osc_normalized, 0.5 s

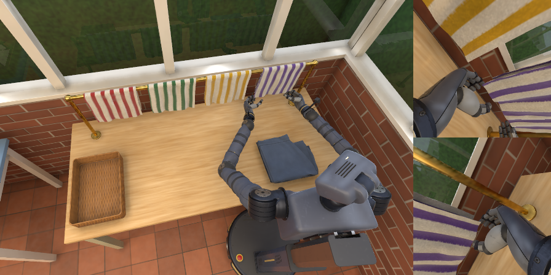R 809 -123 141, 54 84 3, 81 -51 -29, 45, tips 15 17 124, 21 77 125, 4 77 125, -12 78 122, -27 80 109. L 774 73 135, 60 -80 3, -77 -57 29, 45, tips 15 -17 124, 21 -77 126, 4 -77 125, -12 -78 122, -28 -80 109. Base. Camera -136 485 1273, 49 -6 -87, -6 -100 3

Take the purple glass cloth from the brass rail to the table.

[-0.003, -0.002, 0.122, 0.000, 0.000, 0.000, 0.40, 0.001, 0.028, 0.000, 0.000, -0.043, 0.000, 0.000, -0.044, 0.000, 0.000, -0.043, 0.000, -0.001, -0.036, 0.000, 0.001, -0.001, 0.120, 0.000, 0.000, 0.000, 0.43, 0.001, -0.031, 0.000, 0.000, 0.055, 0.000, 0.000, 0.044, 0.000, 0.000, 0.043, 0.000, 0.000, 0.036, 0.000, 0.000, 0.000, 0.000]
